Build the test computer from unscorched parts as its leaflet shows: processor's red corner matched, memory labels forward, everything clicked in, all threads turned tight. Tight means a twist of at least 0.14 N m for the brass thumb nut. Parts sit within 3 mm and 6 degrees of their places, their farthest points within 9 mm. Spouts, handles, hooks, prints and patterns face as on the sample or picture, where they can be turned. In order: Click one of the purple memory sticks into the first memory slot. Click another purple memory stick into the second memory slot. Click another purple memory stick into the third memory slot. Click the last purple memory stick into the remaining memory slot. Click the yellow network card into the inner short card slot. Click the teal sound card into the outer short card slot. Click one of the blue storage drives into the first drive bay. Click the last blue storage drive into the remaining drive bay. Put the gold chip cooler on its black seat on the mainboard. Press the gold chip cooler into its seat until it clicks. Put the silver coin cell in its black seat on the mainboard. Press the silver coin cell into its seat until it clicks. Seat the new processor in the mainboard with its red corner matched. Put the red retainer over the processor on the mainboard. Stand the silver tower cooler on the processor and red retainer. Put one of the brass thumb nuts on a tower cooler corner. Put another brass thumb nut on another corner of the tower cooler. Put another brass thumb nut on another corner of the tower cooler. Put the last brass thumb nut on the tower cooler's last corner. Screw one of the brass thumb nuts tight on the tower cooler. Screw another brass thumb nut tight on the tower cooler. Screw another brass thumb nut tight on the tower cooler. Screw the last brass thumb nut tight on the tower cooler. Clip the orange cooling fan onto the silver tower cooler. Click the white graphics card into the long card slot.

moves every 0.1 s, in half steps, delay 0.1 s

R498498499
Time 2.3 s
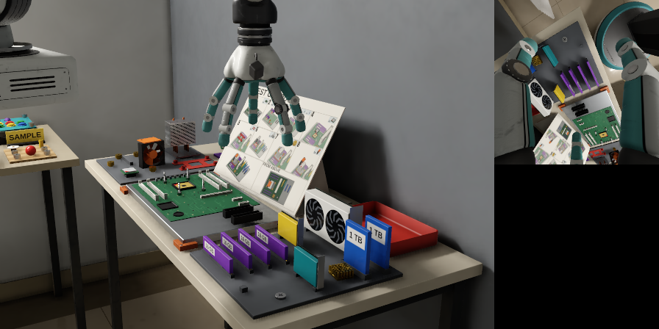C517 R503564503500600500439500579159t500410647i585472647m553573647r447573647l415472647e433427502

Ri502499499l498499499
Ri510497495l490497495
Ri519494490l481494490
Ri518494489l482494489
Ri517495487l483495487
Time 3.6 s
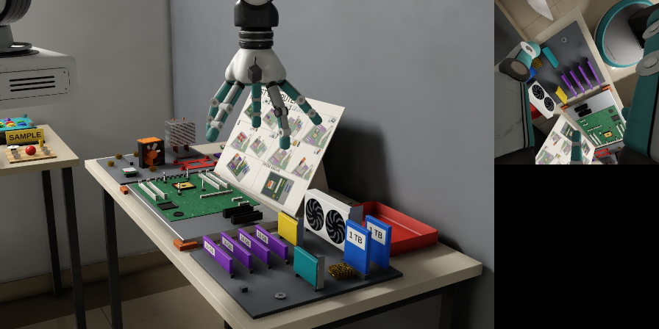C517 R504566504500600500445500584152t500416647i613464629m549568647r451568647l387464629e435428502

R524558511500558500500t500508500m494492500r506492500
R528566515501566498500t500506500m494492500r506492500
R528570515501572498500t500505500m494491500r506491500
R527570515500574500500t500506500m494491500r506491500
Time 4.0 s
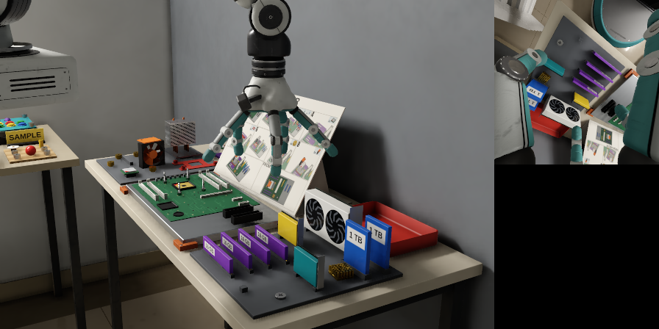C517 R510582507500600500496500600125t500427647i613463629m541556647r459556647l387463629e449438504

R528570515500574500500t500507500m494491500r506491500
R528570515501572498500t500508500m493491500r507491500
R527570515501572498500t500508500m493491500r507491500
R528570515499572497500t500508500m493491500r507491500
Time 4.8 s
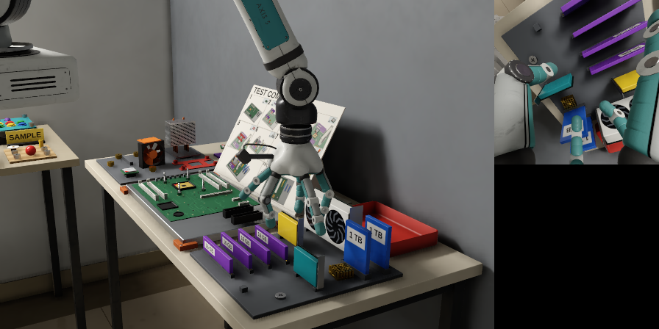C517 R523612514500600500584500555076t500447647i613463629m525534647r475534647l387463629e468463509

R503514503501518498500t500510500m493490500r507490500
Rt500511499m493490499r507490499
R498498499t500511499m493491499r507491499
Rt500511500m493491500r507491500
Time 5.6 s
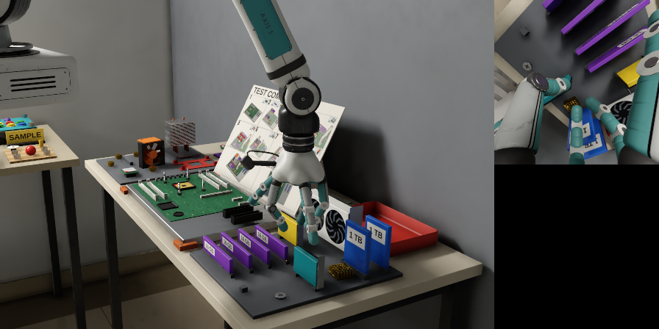C517 R524614514500600500588500548029t500475647i613463629m512517647r488517647l387463629e469465509

Rt500516491i496501504m490486491r510486491l504501504
Rt500502500i500500501m501500500r499500500l500500501
hold
Rt500495504m504506503r496506503
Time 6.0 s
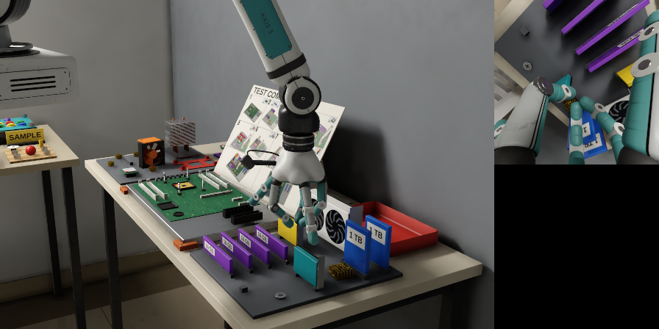C517 R524613514500600500588500548019t500481645i612464630m510513645r490513645l388464630e469464509

Rt500509495i499500501m494492495r506492495l501500501 B500502500
Rt500499500i501500499m500501500r500501500l499500499 B502511500
R496498500t500508496i499500500m496495497r504495497l501500500 B504526500
Rt500513492i497501503m493491493r507491493l503501503 B506539500
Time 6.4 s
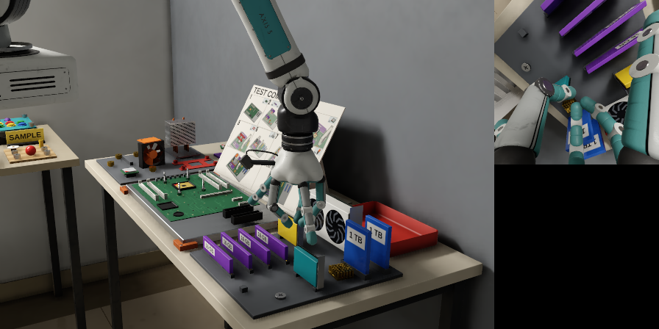C517 R523614516500600501588500548015t500483644i611464631m509512644r491512644l389464631e468464511

Rt500516490i494502505m491488491r509488491l506502505 B507545500
Rt500490506i504499496m505508505r495508505l496499496 B506542500
Rt500486509i505498495l495498495 B505532500
Ri506498494l494498494 B502515500
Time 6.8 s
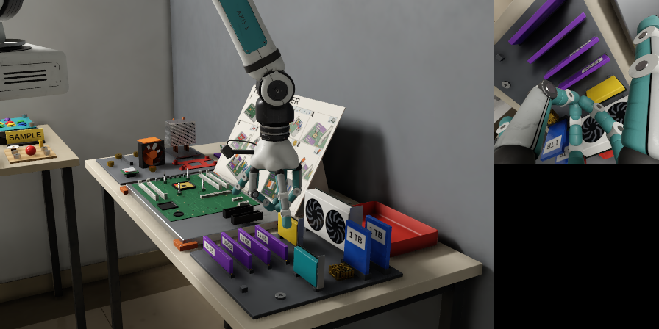C517 R512613534501600500588500548009t500488642i608465633m508509643r492509643l392465633e459464527

hold
hold
hold
hold
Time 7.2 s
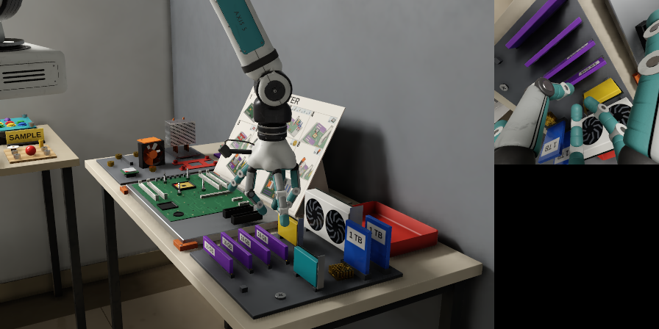C517 R512614534500600500588500548024t500480647i612463629m511516647r488516647l388463629e458464530

hold
hold
hold
hold
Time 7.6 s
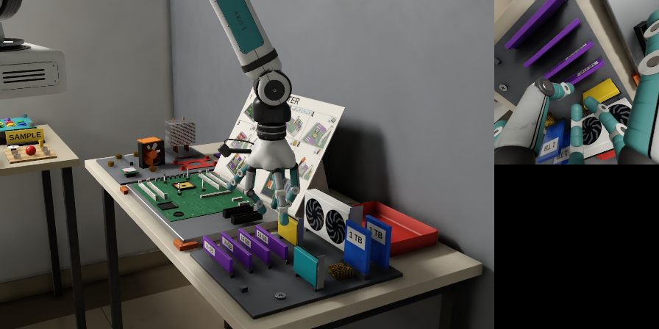C517 R512614535500600500588500548024t500480647i612463629m511516647r488516647l388463629e457464530

R498508499
R498520499
R500538500
R500548500
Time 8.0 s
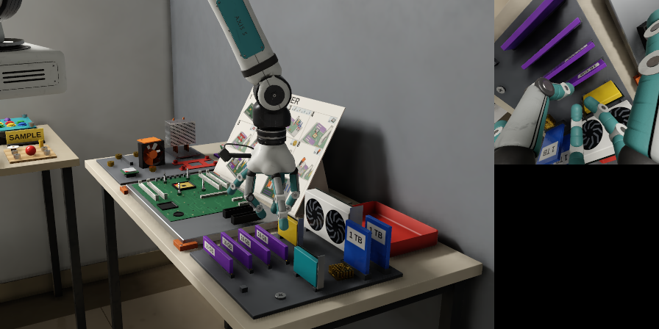C517 R512618535500600500588500548024t500480647i613463629m511516647r488516647l387463629e459468530

R497542501
R497526501500500500500
R498510499
hold
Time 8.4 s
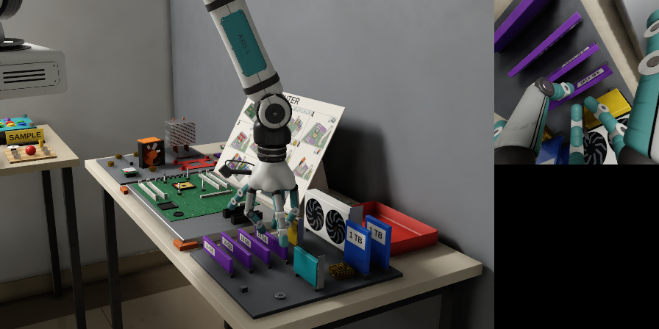C517 R512625535500600500588500548024t500480647i613463629m511516647r488516647l388463629e462474530

R498498499
hold
R498500499t500502500m499499500r501499500
R497508501t500505500m497496500r503496500
R497518501t500505500
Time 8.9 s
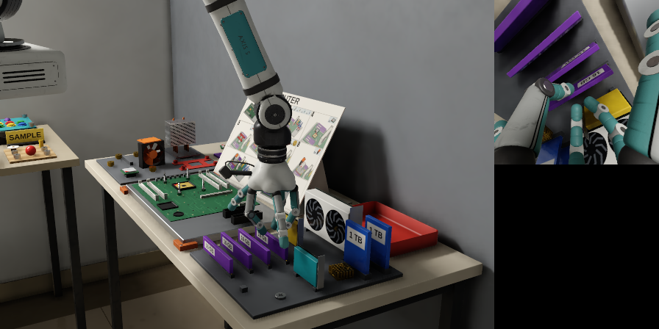C517 R512626535500600500588500548021t500482647i613463629m511515647r489515647l387463629e462475531

R497520501t500505500m497496500r503496500
R498514499501500498500t500505500m497495500r503496500
R498506499t500505500m497495500r503496500
R496498499t500505500m497495500r503495500
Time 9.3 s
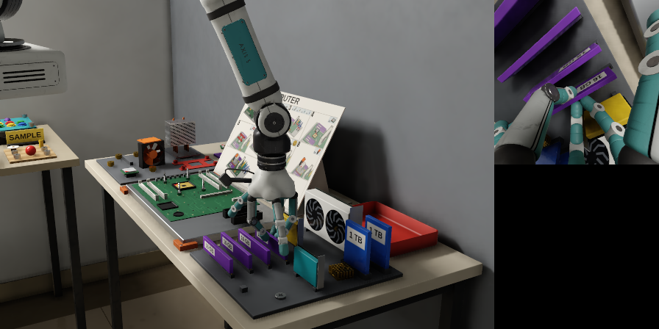C517 R512630536501600500588499548010t500488647i613463629m508511647r492511647l388463629e463477531

R497484501t500501499m499498499r501498499
R495470507t500516489i499500501m491487490r509488490l501500501
R487456534t500530476i497501503m483477479r517478479l503501503
R477450564t500537465i495502505m479471469r521472470l505502505
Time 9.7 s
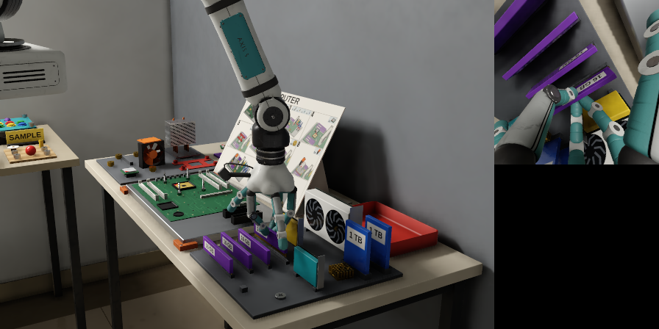C517 R511625537501600500588499548005t500490646i612463629m506508647r494508646l388463629e462474531

R467456590t500536466i494502505r520472471l506502505
R460468607t500535467i494502505m480472470l506502505
R460474613503500499500t500534468i494502505l506502505
R460476613i494502504l506502504
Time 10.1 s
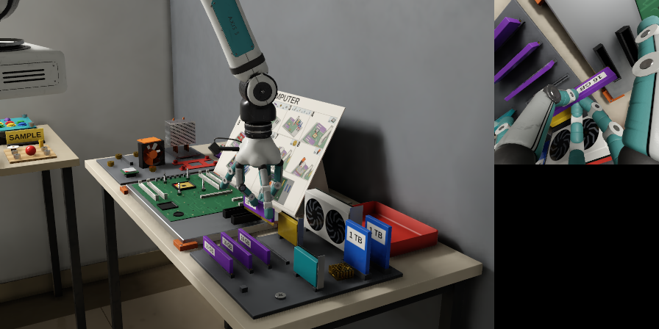C517 R503617561502600500588498548003t500491645i605466636m506508646r494508646l395466636e454465546

R460474613i494502504l506502504
R460476613i494502504l506502504
R460474613503498499500i493502504l507502504
R461474611i493502504l507502504
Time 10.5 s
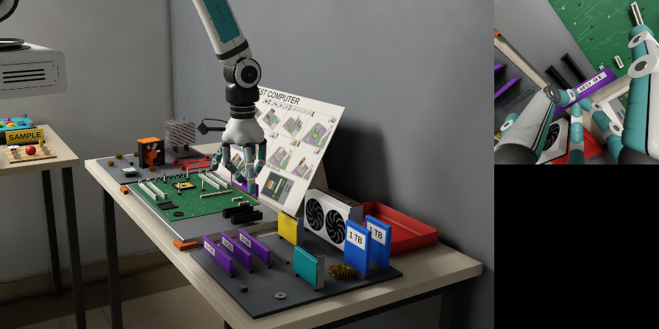C517 R495611587502600501587498548003t500491645i597469641m506508646r494508646l403468641e446461560

R461476611i493502504l507502504
R461476611
R461474611503500499500
R461476611
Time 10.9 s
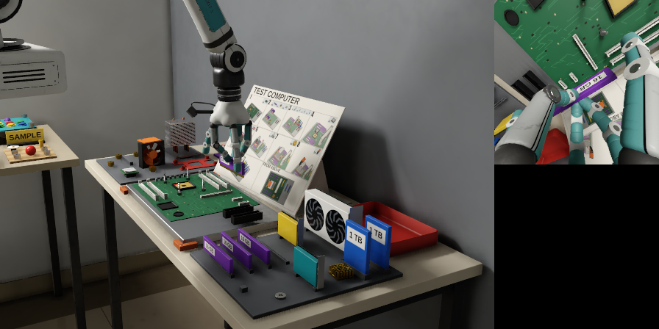C517 R487607610503600501587497549003t500491645i591470644m506508646r494508646l409470644e440461570

R462482610
R464492604
R470516587
R476540568503500499500
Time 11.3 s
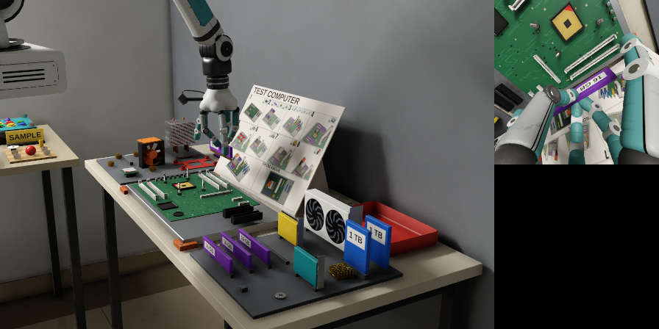C517 R478606636503600502587497548003t500491645i590471645m506508646r494508646l410471645e431467583

R485556544
R492560520
R496552505
R498536499
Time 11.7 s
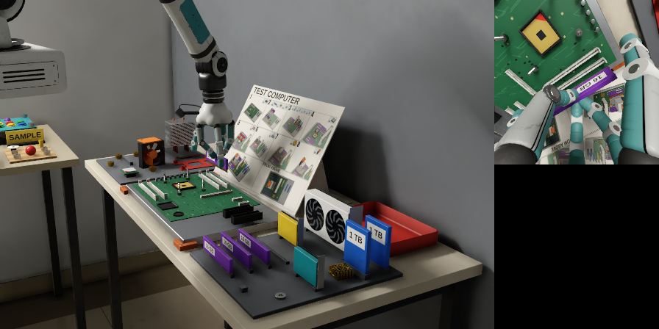C517 R476618643503600502587496548003t500491645i590471645m506508646r494508646l410471645e432479589

R501518498
hold
hold
hold
hold
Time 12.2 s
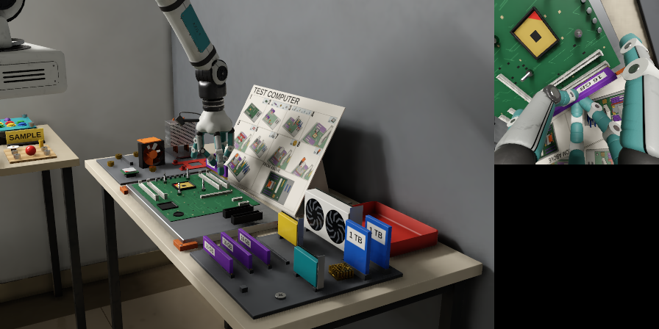C517 R476621643504600503587496548003t500491645i590471645m506508646r494508646l410471645e432481589

hold
R500496496t500534469i499501500m481471470r519472471l501501500
hold
R501498496
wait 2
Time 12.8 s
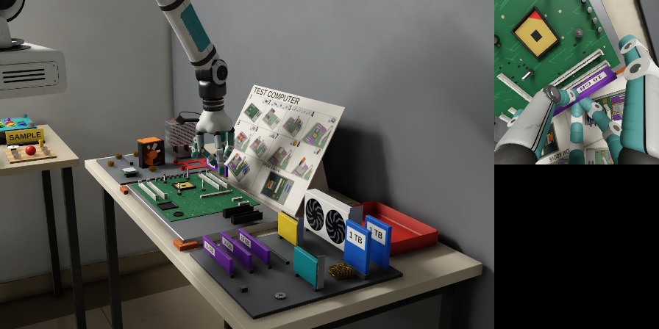C517 R476621643504600503587496548003t500491645i589472645m506508646r494508646l411471645e432481589

R501502498501500503500
R503508499500502504500
R503514499
R501516498
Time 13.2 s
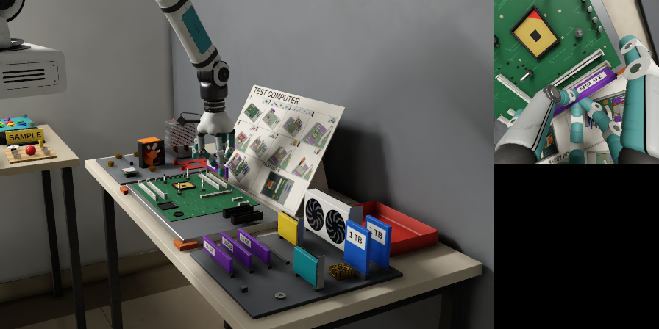C517 R477622643502600503588497548003t500491645i589472645m506508646r495508646l411471645e433483589

R500520496
R500520496502500501500
R498522495
R498530493
